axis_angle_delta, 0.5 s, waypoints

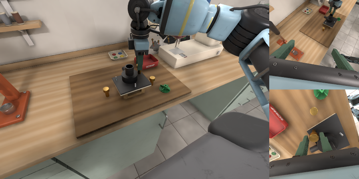R 565 -266 1024, 1 0 -100, -92 38 0, 33. L 484 240 1275, 37 -65 -67, -92 -36 -16, 110. Base. Head -29 45. Camera 189 -39 1304, 63 -34 -70, -48 -88 0

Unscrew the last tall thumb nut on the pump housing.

right position: 0.0 0.0 0.0; rotation: 0.00 0.00 1.00 6.2; gripper: 1.8
left position: 0.0 0.0 0.0
base: 0.0 0.0 0.0
